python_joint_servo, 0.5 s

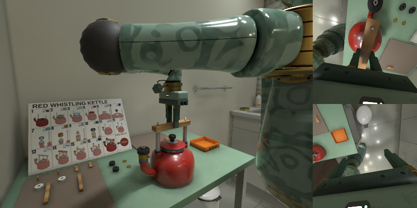R joints 164 51 -138 111 -87 108 -172, 381 -297 410, 3 1 -100, -1 -100 -1, 110. L joints 94 60 -90 129 -125 110 125, 360 239 202, -1 0 -100, 100 3 -1, 27. Torso joints 390. Base. Camera -42 570 345, 83 -54 -13, -54 -84 0
right.servo_j([2.854, 0.897, -2.402, 1.929, -1.515, 1.886, -3.007])
right.gripper.move(0.110)
left.servo_j([1.647, 1.051, -1.566, 2.254, -2.185, 1.915, 2.185])
left.gripper.move(0.027)
torso.move(0.390)
base.move(0.000, 0.000, 0.000)

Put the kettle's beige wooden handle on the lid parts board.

right.servo_j([2.850, 0.896, -2.403, 1.926, -1.516, 1.884, -3.008])
left.servo_j([1.791, 0.990, -1.545, 2.165, -2.094, 2.021, 2.108])
left.gripper.move(0.024)
